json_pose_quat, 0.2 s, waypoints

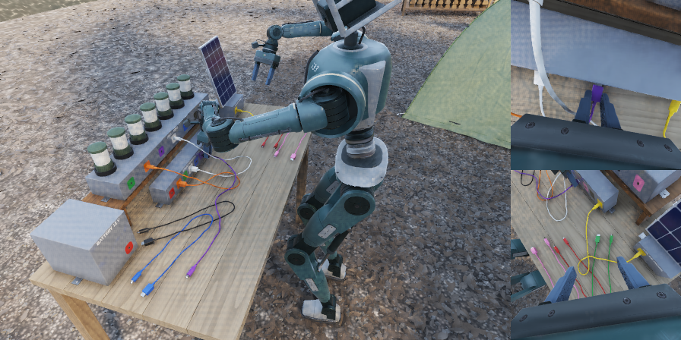R 417 -310 227, 20 43 -88, 91 -42 0, 75. L 541 56 49, 17 0 -99, -1 -100 0, 17. Base. Camera -26 1058 813, 27 -75 -61, -95 -31 -5
{"right": {"position": [0.417, -0.310, 0.227], "rotation": [0.132, -0.818, -0.520, -0.206], "gripper": 0.075}, "left": {"position": [0.541, 0.056, 0.049], "rotation": [0.001, -0.996, 0.003, -0.086], "gripper": 0.017}, "base": [0.000, 0.000, 0.000]}

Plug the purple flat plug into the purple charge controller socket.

{"left": {"position": [0.555, 0.056, 0.049], "rotation": [0.001, -0.996, 0.003, -0.092], "gripper": 0.000}}
